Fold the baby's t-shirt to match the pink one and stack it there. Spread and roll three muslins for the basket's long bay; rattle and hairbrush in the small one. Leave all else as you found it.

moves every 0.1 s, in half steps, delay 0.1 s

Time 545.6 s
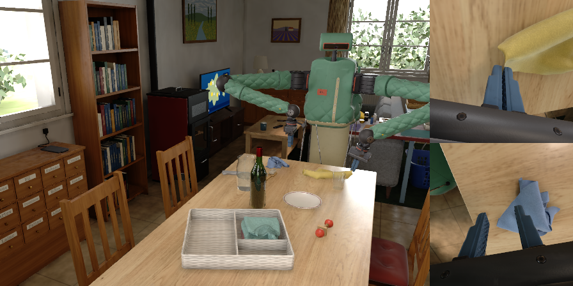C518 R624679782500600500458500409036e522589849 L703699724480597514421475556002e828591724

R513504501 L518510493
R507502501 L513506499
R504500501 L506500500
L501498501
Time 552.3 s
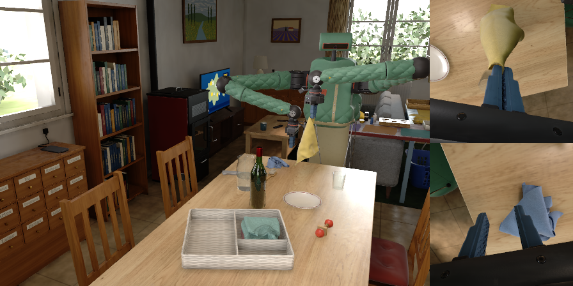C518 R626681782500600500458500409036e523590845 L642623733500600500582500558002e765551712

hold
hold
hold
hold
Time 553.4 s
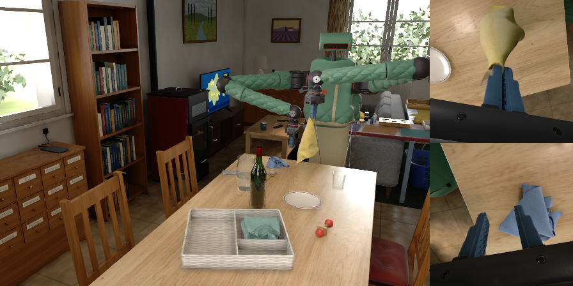C518 R626681782500600500458500409036e523591845 L642623733500600500584500554002e766551712

L501498499500530500500
L501498499500534500500
L501498499499536501500e493514496
L503500497499538501500
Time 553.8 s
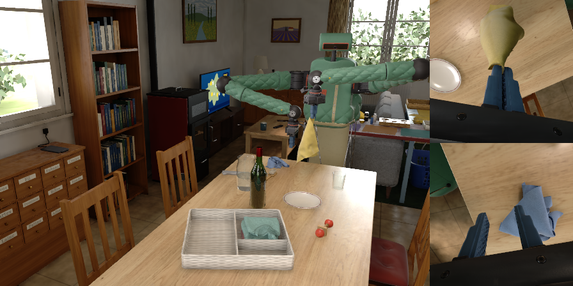C518 R626681782500600500458500409036e523591845 L642623732500600500594500534002e765553712

L503498497500538500500
L500500497500538500500
L500498497500538500500e490516496
L501498499500536500500
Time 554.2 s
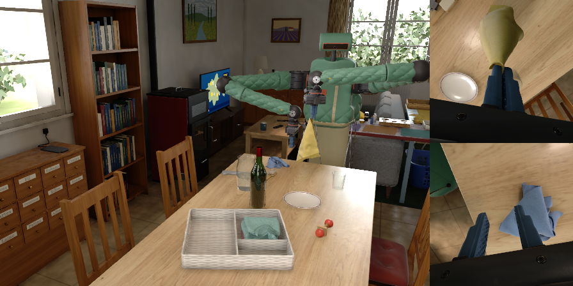C518 R626681782500600500458500409036e523591845 L641623731500600500600500509002e765555711

L501498499500536500500
L501498499500538500500
L503498497500538500500e493514496
L501498496500536500500
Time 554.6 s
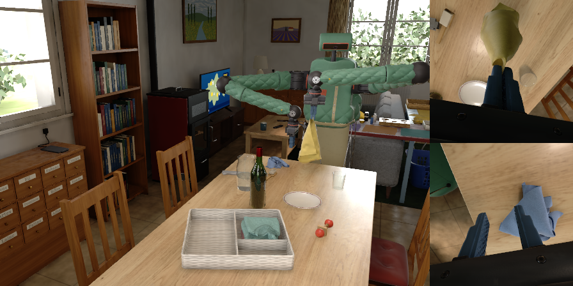C518 R626681782500600500458500409036e523591845 L641624731500600500598500478002e765557710

L500498497500538500500
L500500497500538500500
L500498497499538501500e496516496
L501498499499536501500
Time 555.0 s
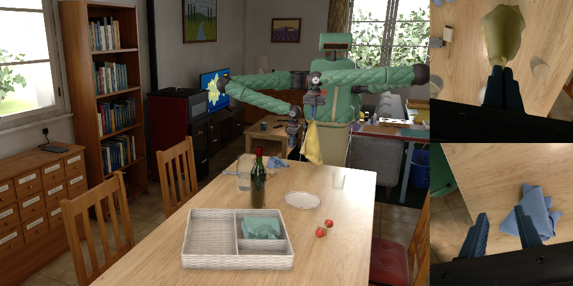C518 R626681782500600500458500409036e523591845 L641624730501600500589500455002e765559710

L501498499500536500500
L503498497500536500500e492512497
L501498499500534500500
L501498499500528500500
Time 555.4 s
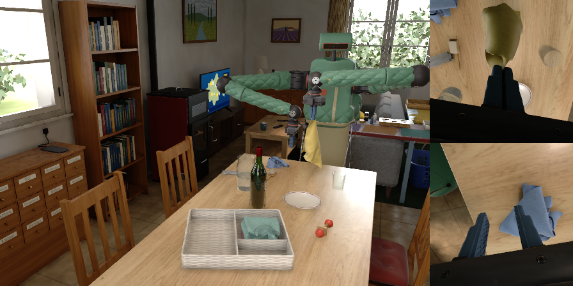C518 R626681782500600500458500409036e523590845 L640624729500600500574500432002e765560710

L503498500500522500500
L503496500501514501500
L501496501501508501500
L501498501500504500500
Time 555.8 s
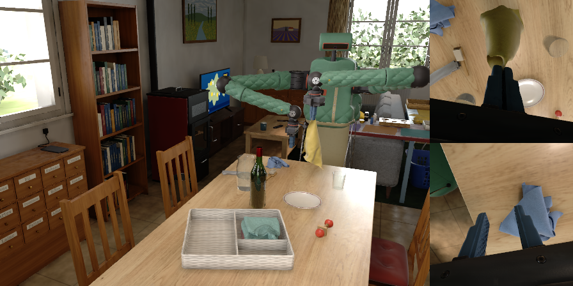C518 R626681782500600500458500409036e523590845 L640624728500600500559500420002e765562709

hold
hold
L504496501
hold
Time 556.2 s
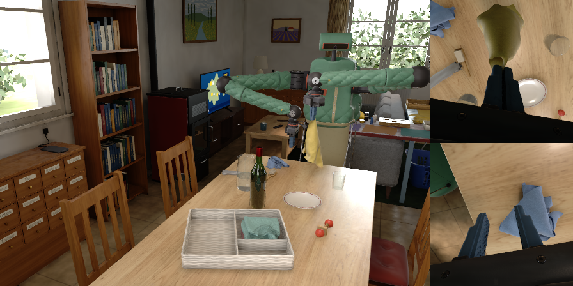C518 R626681782500600500458500409036e523590845 L640624728500600500557500418002e765562709

hold
hold
hold
hold
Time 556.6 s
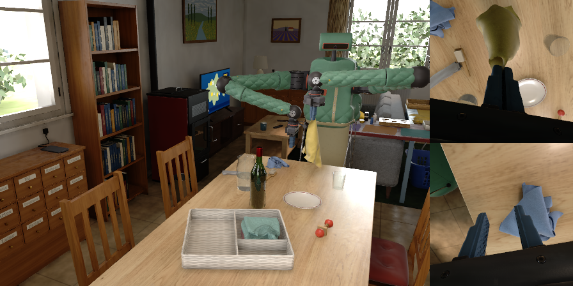C518 R626681782500600500458500409036e523590845 L640624728500600500557500418002e765562709

hold
hold
hold
hold
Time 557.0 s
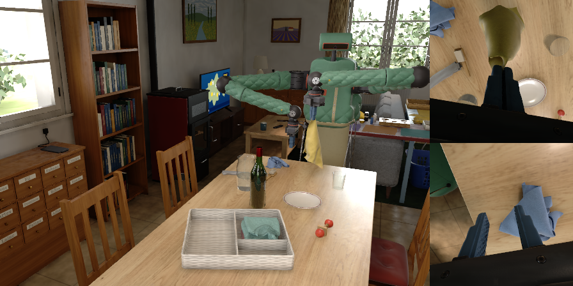C518 R626681782500600500458500409036e523590845 L640624728500600500557500418002e765562709

hold
hold
hold
hold
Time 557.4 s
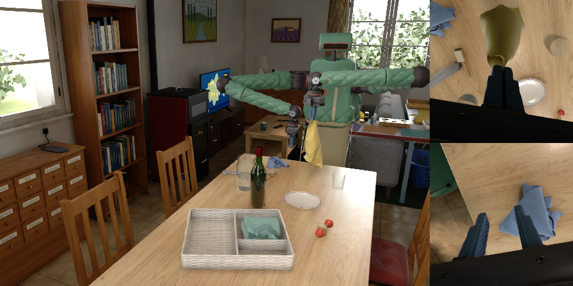C518 R626681782500600500458500409036e523590845 L640624728500600500557500418002e765562709

hold
hold
hold
hold
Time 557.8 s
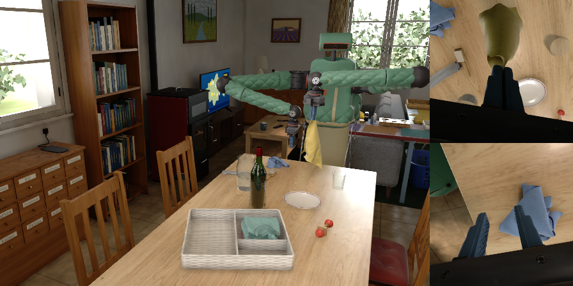C518 R626681782500600500458500409036e523590845 L640624728500600500557500418002e765562709

hold
hold
hold
hold
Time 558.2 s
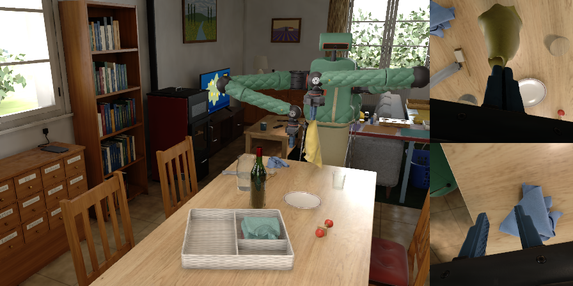C518 R626681782500600500458500409036e523590845 L640624728500600500557500418002e765562709

hold
hold
hold
hold
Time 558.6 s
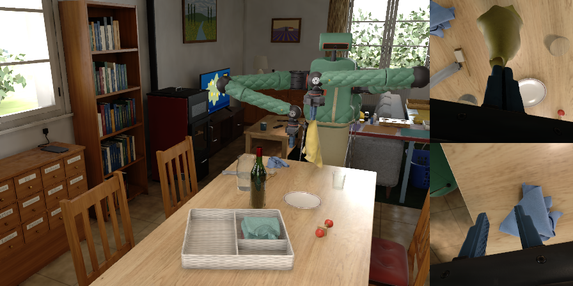C518 R626681782500600500458500409036e523590845 L640624728500600500557500418002e765562709

hold
hold
hold
hold
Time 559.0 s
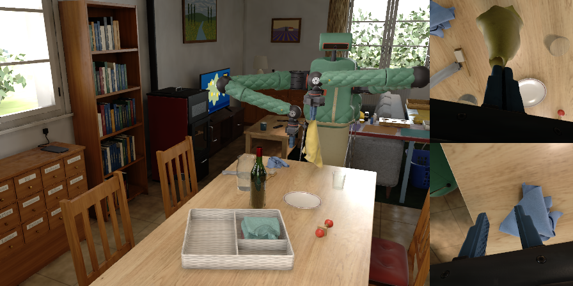C518 R626681782500600500458500409036e523590845 L640624728500600500557500418002e765562709

hold
hold
hold
hold
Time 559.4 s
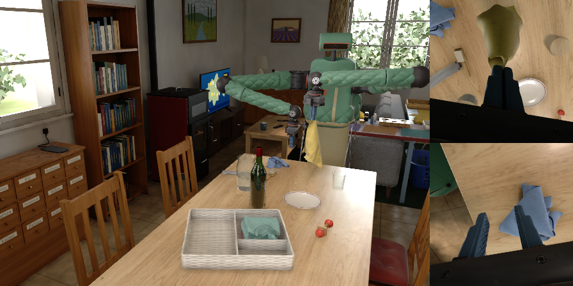C518 R626681782500600500458500409036e523590845 L640624728500600500557500418002e765562709

hold
hold
hold
hold
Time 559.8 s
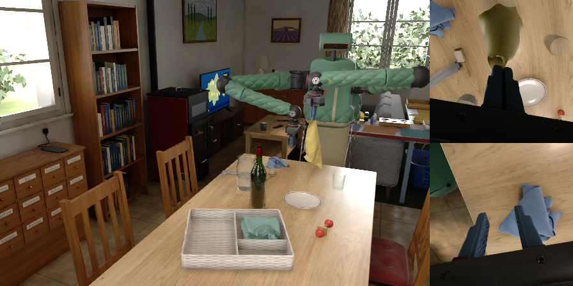C518 R626681782500600500458500409036e523590845 L640624728500600500557500418002e765562709

hold
hold
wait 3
L501502501
L500506503
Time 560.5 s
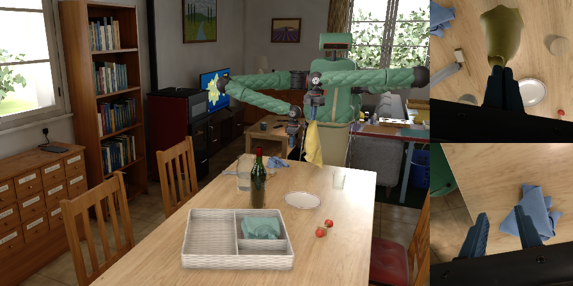C518 R626681782500600500458500409036e523590845 L640624728500600500557500418002e765562709

L497516506
L496524507
L496534510500498500500e484520496
L499542510e484522496
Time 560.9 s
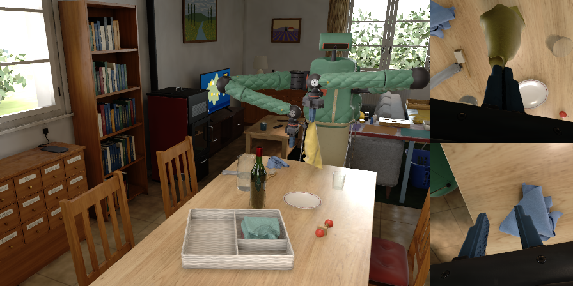C518 R626681782500600500458500409036e523590845 L639627729500600500557500418002e763564709

L504544510500498500500
L508546508
L518546504499496501500
L528546503
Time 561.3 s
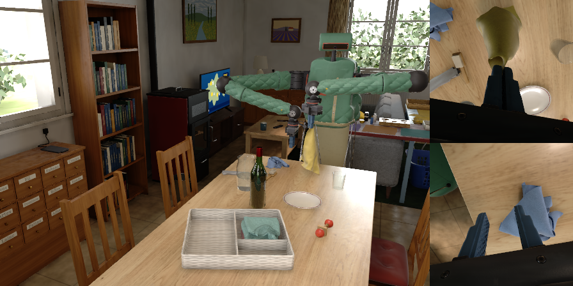C518 R626681782500600500458500409036e523591845 L639638731500600500559500419002e762568708

L537544503500498500500e520528497
L541542501500498500500e528528497
L545542500500496500500e533528499
L549542499e534528500
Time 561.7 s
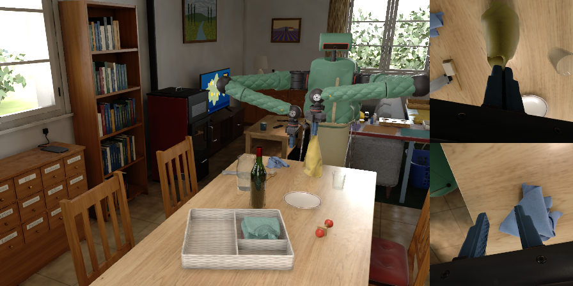C518 R626681782500600500458500409036e523591845 L646648731500600500561500420002e768573708

L552540499500498500500e538526501
L551538500500498500500
R501498499 L548540500500498500500
R503496494 L545538500500498500500
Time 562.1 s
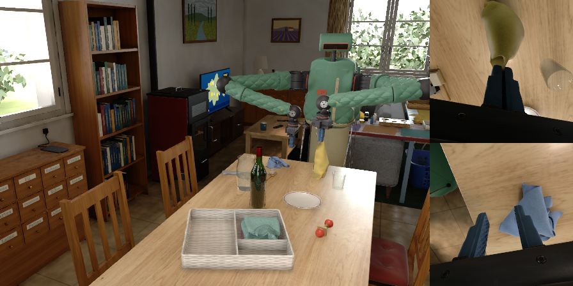C518 R626681782500600500458500409036e523591846 L654656731500600500562500422002e777577708

R503498489 L544538501500496500500
R500498483 L544538501
R500498477 L544538501500498500500
R501496473e510496476 L544536501500498500500
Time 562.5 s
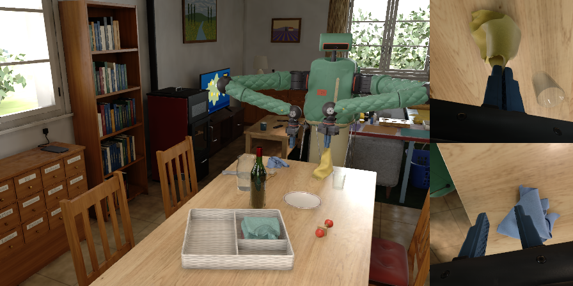C518 R626681780500600500458500409036e524591844 L664665731500600500564500423002e786583709

R503498469e510496470 L548536503500496500500
R503498469 L547536501
R503498469 L547536501500498500500
R503496472 L545534503500498500500e537516509
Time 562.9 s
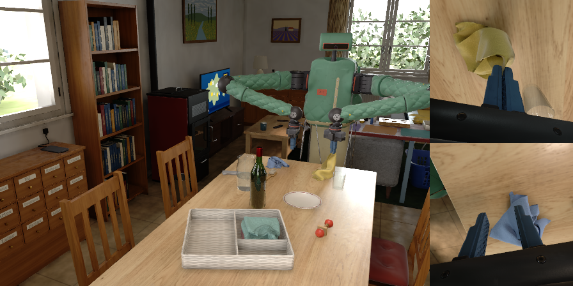C518 R626681773500600500458500409036e525590840 L675675730500600500566500424002e795587711

R503496472 L547534504500496500500
R504498470 L548534503
R504500470 L548534503500498500500
R504498470 L547532501500498500500
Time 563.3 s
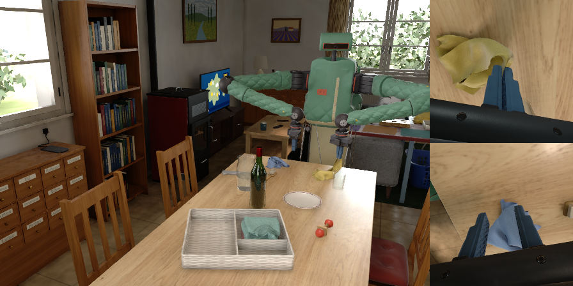C518 R626681766500600500458500409036e527590835 L684683731500600500567500426002e804590713

R507498470 L548532500500496500500
R507500470 L548530503
R506502472 L548530503500498500500
R507504470 L548530503500498500500
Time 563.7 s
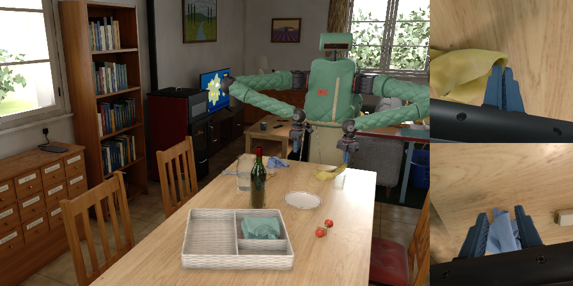C518 R628681759500600500458500409036e530590831 L695690731500600500569500427002e813594717

R510504473e517502469 L545526503500498500500e530512516
R508504475 L541524501499496499500e525504511
R506502477 L533518501
R504502482 L525514503
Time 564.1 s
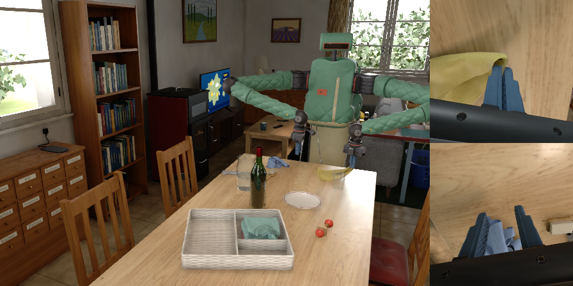C518 R629682753500600500458500409036e533590825 L704697731500600500570500429002e822596721

R503500489 L517508503
R503500494 L511504503
hold
hold
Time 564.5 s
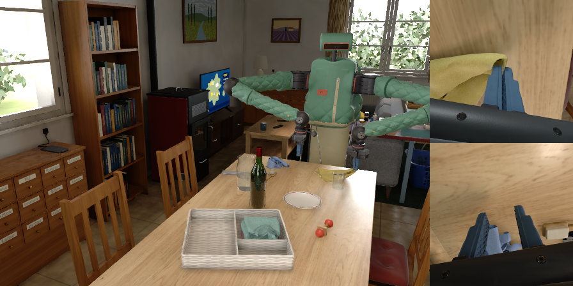C518 R630683749500600500458500409036e534591823 L709699731500600500570500429002e825597723

hold
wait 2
L497496503
hold
hold
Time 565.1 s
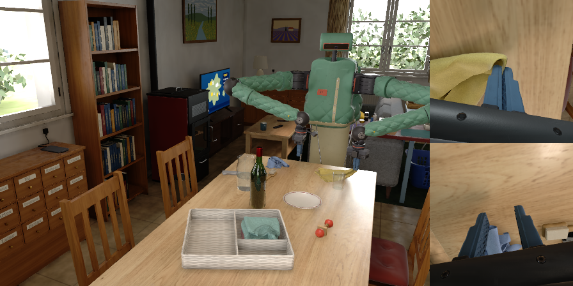C518 R630683749500600500458500409036e534591823 L709699731500600500570500429002e825597723

hold
R520510489500492500504
R540524472500484500510
R557534460500476500500e548522429
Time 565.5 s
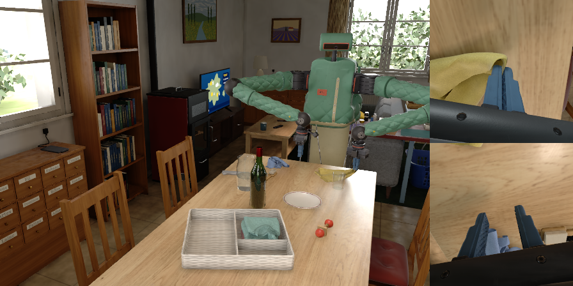C518 R632684748500600500460500408036e535592821 L709699731500600500570500429002e825597723

R562538455500472500504
R561536459500474500500 L500498503
R548526466500480500500
R525514483497488500500
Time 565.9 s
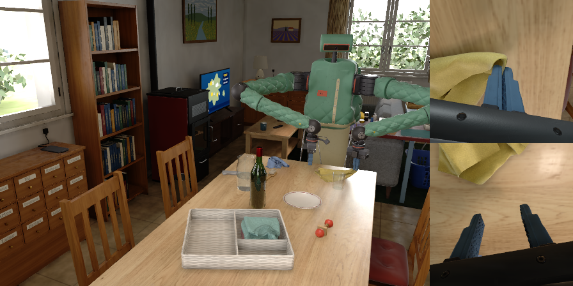C518 R644692739500600501477501403050e546596806 L709699730500600500570500429002e826598723

hold
hold
hold
R517502511500508500497
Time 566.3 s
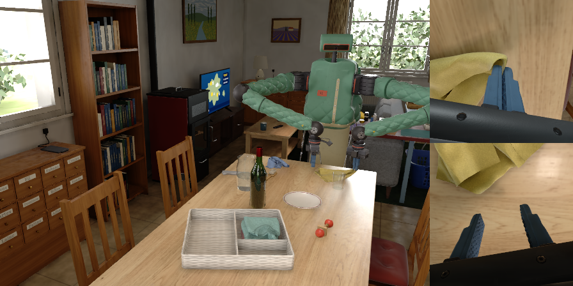C518 R648694736500600500483500402050e548598803 L708699731500600500570500429002e825598723

R535508524500516500495
R544512530500518500500
R542510528500518500500
R540510528500518500500
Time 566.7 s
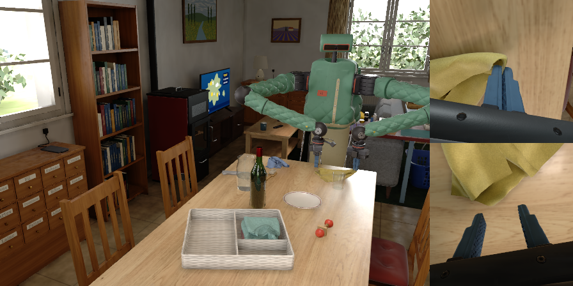C518 R655697741500600500472500404045e551601801 L709699731500600500570500429002e826598723

R537510528500518500500
R530512524e520520483
R521514516500504500497e513514487
R513514510e513516490
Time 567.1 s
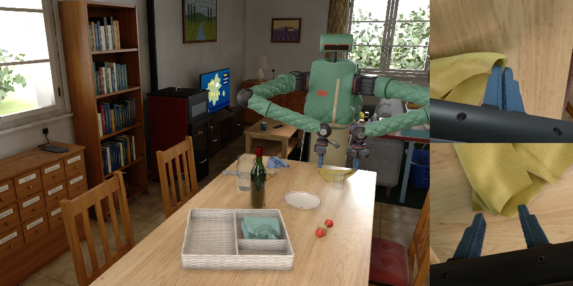C518 R662699745499600500463500407045e554604797 L709699731500600500570500429002e825598723

R513512510e511518492
R508506508e510512493
Re503506497
hold
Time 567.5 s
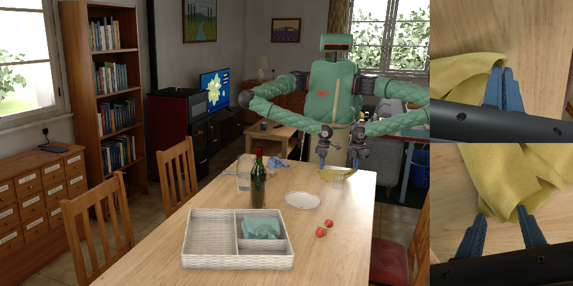C518 R664702747499600500462500407042e556606796 L709699731500600500570500429002e825598723

hold
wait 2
R499510501
R500524500
R500530500
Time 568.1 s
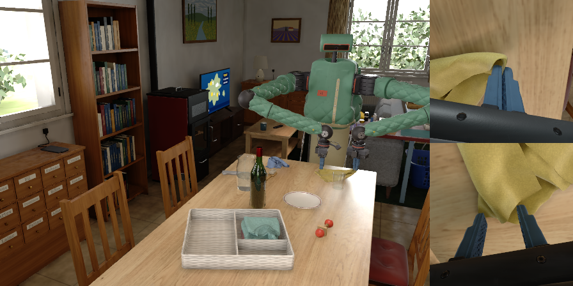C518 R664703747499600500462500407042e556607796 L709699731500600500570500429002e825598723

R500526500
R499514501499500499500
R499502501
hold
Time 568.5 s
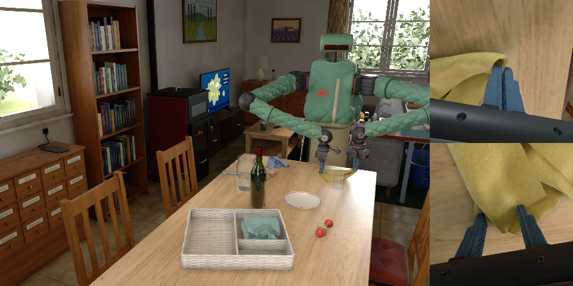C518 R664709746500600500463500407042e557610796 L709699731500600500570500429002e825598723

R499496501500500500493
R500498503
hold
hold
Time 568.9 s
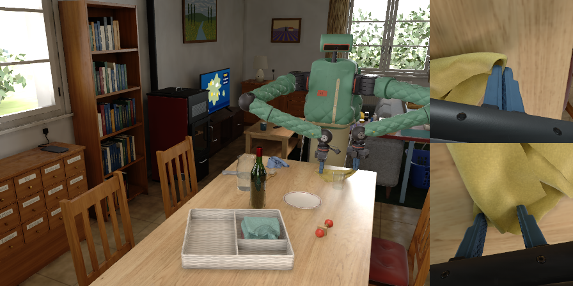C518 R664708746500600500463500407041e557610796 L709699731500600500570500429002e825598723

R499498501500500500494
hold
R500496503500500500497
R500496503
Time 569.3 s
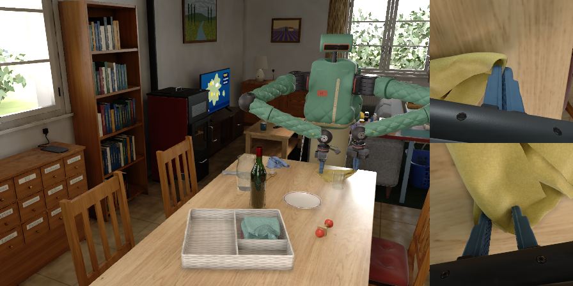C518 R664709746500600500463500407029e557610796 L709699731500600500570500429002e825598723

R500498503500500500496
hold
R499498501500500500497
hold
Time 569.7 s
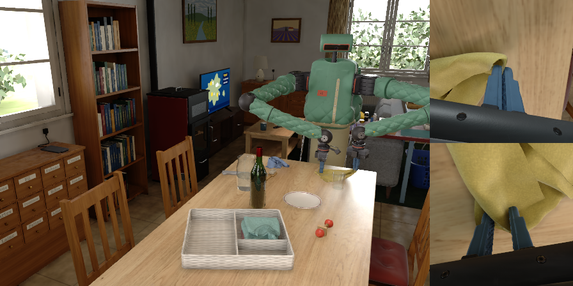C518 R664709746500600500463500407022e557610796 L709699731500600500570500429002e825598723

hold
R500496503499500499495
hold
hold
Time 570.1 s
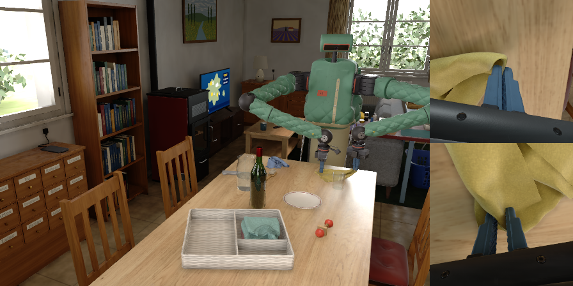C518 R664709746500600500463500407014e557610796 L709699731500600500570500429002e825598723

hold
R500498503500500500495
hold
hold
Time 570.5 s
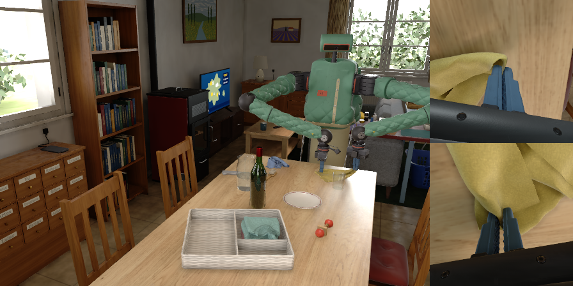C518 R664708746500600500463500407007e557611796 L709699731500600500570500429002e825598723

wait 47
R499498501500500500495
hold
hold
hold
hold
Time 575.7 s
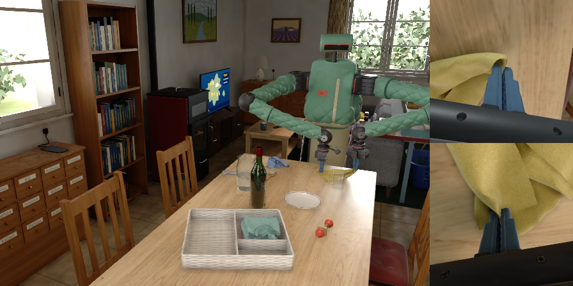C518 R664709746500600500463500407002e557611796 L709699731500600500570500429002e825598723

R499496504
hold
R500496503
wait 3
R494478508e497486500 L499490504
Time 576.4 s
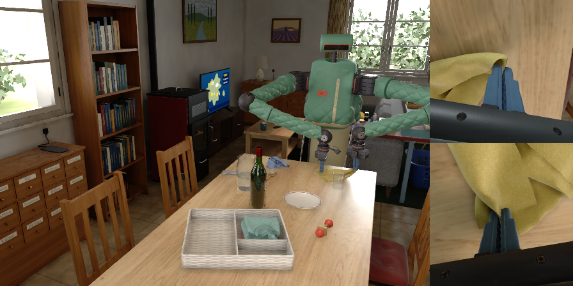C518 R664708746500600500463500407002e557611796 L709699731500600500570500429002e825598723

R490458518 L499482504
R487448521 L499478507
R487450521 L499478507
R489452520 L499480504
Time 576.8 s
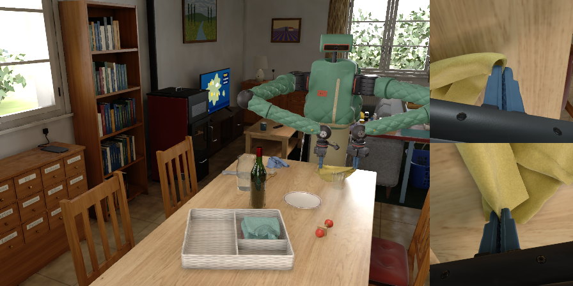C518 R663702749500600500463500407002e554606798 L709697731500600500570500429002e826597723

R490452518 L499480504
R489450520 L500480506
R489454520e490472510 L500482506
R494470514e497480503 L499488504
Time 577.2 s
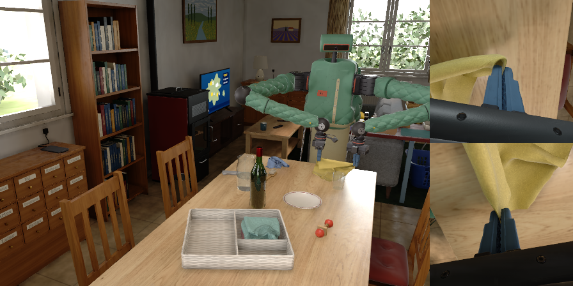C518 R660692752500600500462500407002e550600802 L709693732500600500570500429002e827596724

R497488506e500498500 L499494504
L500498503500500500500
hold
hold
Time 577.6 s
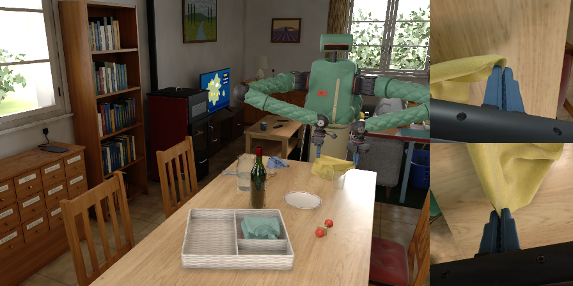C518 R660688754500600500463500407002e549597803 L708692732500600500570500429002e827595724

R500496503499500501500
hold
hold
hold
